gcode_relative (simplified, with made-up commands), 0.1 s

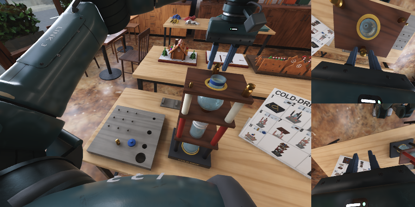R 327 -359 1101, -1 1 -100, -21 98 1, 30. L 511 29 1168, 0 0 -100, -19 98 0, 32. Base. Head 27 45. Camera 102 37 1359, 63 32 -70, 45 -89 0

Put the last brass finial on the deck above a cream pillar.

T2 G91 G1 X-2.1 Y3.4 Z13.4
